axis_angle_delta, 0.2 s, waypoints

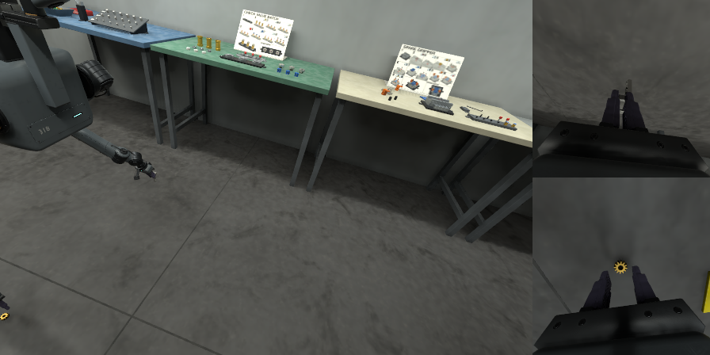R -94 -446 53, 0 0 -100, -17 -98 0, 39. L 74 417 177, 10 42 -90, -99 11 -6, 12. Base. Camera 897 -619 1232, -5 78 -63, 97 18 16

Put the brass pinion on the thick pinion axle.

right position: 0.0 0.1 -1.2; rotation: -0.54 0.27 -0.80 0.2
left position: 0.0 0.1 0.1; rotation: 0.99 0.13 -0.07 0.1; gripper: 0.0
base: 0.0 0.0 0.0
